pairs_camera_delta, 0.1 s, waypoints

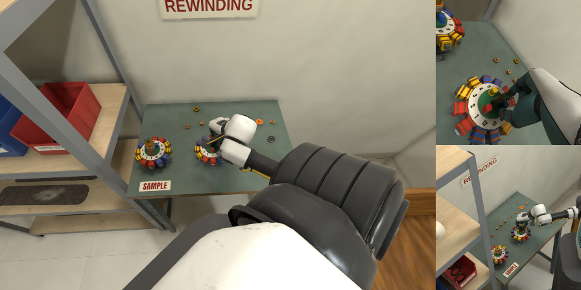R -5 -17 754, -3 51 86, -47 -76 44, 8, tips 15 31 125, 15 63 125, 7 45 63, -10 43 56, -22 42 52. Base. Head -45 55. Camera 1528, 0 -57 -82

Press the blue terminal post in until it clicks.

position x=+1 y=+0 z=+0 rotation rx=+0.1 ry=+0.1 rz=+0.0 grip=+1 thumb thumb_x=+0 thumb_y=+0 thumb_z=+0 index index_x=+0 index_y=+0 index_z=+0 middle middle_x=-1 middle_y=-1 middle_z=+5 ring ring_x=+0 ring_y=-1 ring_z=+5 little little_x=+1 little_y=-1 little_z=+5 | base forward=+0 left=+0 turn_left=+0.0 | head pan=+0.3 tilt=+0.0
